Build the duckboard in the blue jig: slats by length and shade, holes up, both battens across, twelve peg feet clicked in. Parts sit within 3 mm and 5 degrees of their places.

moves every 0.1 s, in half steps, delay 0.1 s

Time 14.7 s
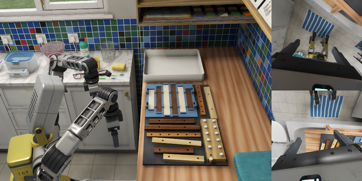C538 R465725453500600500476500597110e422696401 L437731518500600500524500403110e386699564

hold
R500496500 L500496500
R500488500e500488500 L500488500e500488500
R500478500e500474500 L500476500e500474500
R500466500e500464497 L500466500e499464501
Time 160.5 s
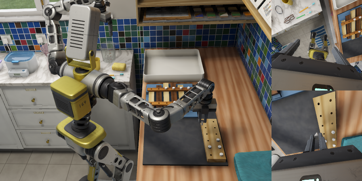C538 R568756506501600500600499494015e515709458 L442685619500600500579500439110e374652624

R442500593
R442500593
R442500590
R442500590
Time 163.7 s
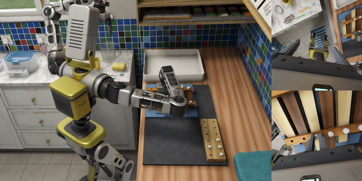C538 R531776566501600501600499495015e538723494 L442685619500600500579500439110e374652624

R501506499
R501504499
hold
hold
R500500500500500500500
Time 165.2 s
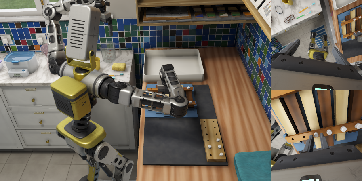C538 R531772565500600500600500495022e538721493 L442685619500600500579500439110e374652624

R561484423
R565492421500500500500
R565498421
R563500420
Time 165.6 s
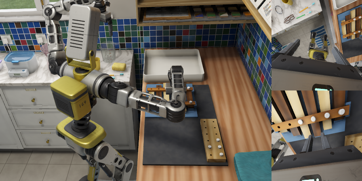C538 R541767552500600500600500495028e532716479 L442685619500600500579500439110e374652624

R565500418
R565500418
R565500421
R563500420
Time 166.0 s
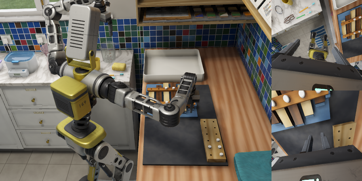C538 R556767534500600500600500495028e524712468 L442685619500600500579500439110e374652624

R565500418e483496480
R565500418
R565502421
R563504420
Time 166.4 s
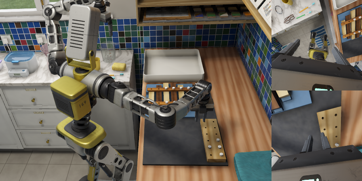C538 R572767514500600501600500495028e520710463 L442685619500600500579500439110e374652624

R562508421
R559512427
R548520443499500499500
R530526463
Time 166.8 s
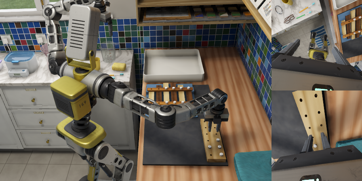C538 R585769496500600501600500495028e521710464 L442685619500600500579500439110e374652624

R515524484
R505516497
R500508500
hold
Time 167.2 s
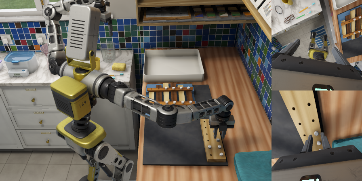C538 R590773491500600500600500495028e522711465 L442685619500600500579500439110e374652624

hold
R499512501
R499522501
R499524501
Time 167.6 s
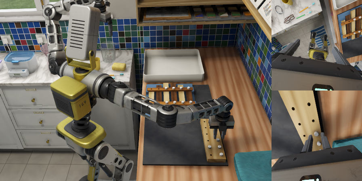C538 R589774491500600500600500495028e522711465 L442685619500600500579500439110e374652624

R500518500500502500500
R499510499
hold
hold
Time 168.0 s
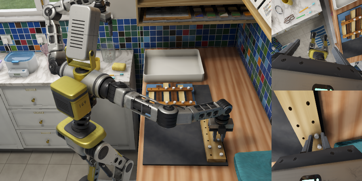C538 R589779491500600500600500494028e523711466 L442685619500600500579500439110e374652624

R500500500500500500472
hold
hold
hold
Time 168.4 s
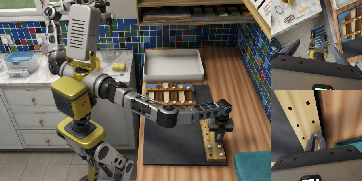C538 R589779491500600500600500494015e523711466 L442685619500600500579500439110e374652624

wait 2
R500474500
R499446501
R497422503
R494414510
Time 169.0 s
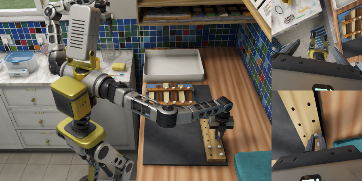C538 R589773491500600500600500494014e522711465 L442685619500600500579500439110e374652624

R475430540
R457456569e498506496
R447478584
R444490587
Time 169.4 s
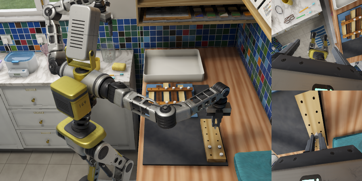C538 R584758499501600500600499494014e521710464 L442685619500600500579500439110e374652624

R444498587
R443500588
R444500590
R444500590
